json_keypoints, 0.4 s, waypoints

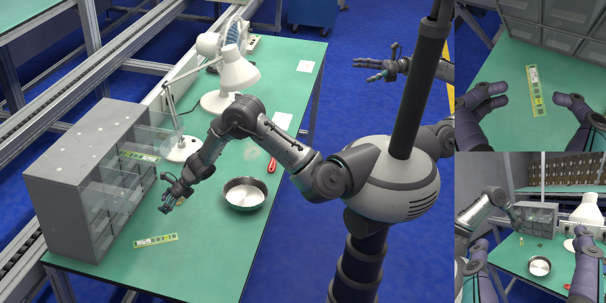R 229 -86 466, 33 94 -7, 94 -33 3, 83, tips 0 -50 96, 8 49 97, -8 49 97. L 318 488 140, 18 67 -72, 90 -41 -15, 40, tips 0 26 84, 8 -25 85, -8 -25 85. Camera -590 749 1022, 71 -37 -60, -46 -89 0
{"right": {"points": [189.5, -199.2, 474.2, 180.4, -69.3, 464.5, 277.8, -103.2, 467.2], "thumb": [0.0, -49.8, 96.1], "index": [7.6, 49.0, 96.9], "middle": [-7.6, 49.0, 96.9]}, "left": {"points": [296.2, 408.6, 226.4, 345.0, 476.1, 135.0, 291.0, 500.8, 144.1], "thumb": [0.0, 26.2, 84.2], "index": [7.6, -25.1, 85.3], "middle": [-7.6, -25.1, 85.3]}}

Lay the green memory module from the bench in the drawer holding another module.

{"right": {"points": [189.2, -199.2, 474.6, 180.1, -69.3, 464.9, 277.5, -103.2, 467.6]}, "left": {"points": [321.5, 417.7, 145.9, 359.5, 493.6, 56.0, 303.2, 510.4, 66.2], "thumb": [0.0, 26.3, 84.3], "index": [7.6, -25.0, 85.3], "middle": [-7.6, -25.0, 85.3]}}
